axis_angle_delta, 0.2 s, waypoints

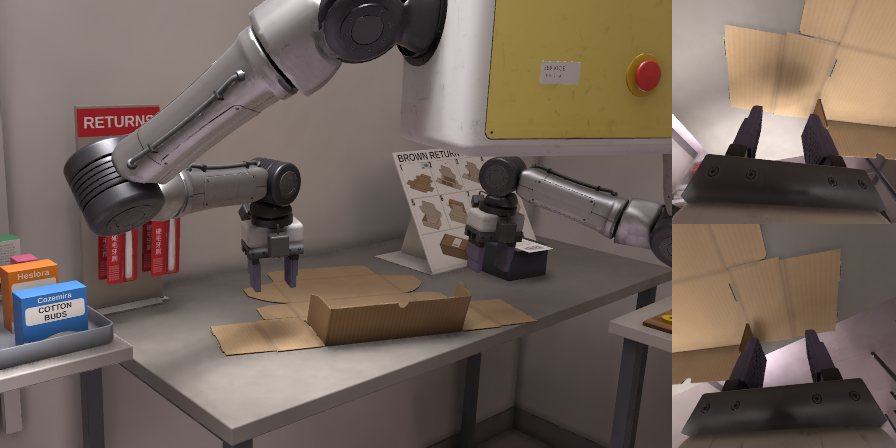R 414 -207 111, 7 4 -100, 1 -100 -4, 50. L 410 219 110, 7 -5 -100, 0 -100 5, 50. Base. Camera -763 542 496, 91 -34 -23, -34 -94 4

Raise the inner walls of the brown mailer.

right position: 1.6 -4.6 -2.0; rotation: 0.22 0.97 0.00 3.5
left position: 1.6 4.6 -2.0; rotation: -0.22 0.98 0.00 3.6
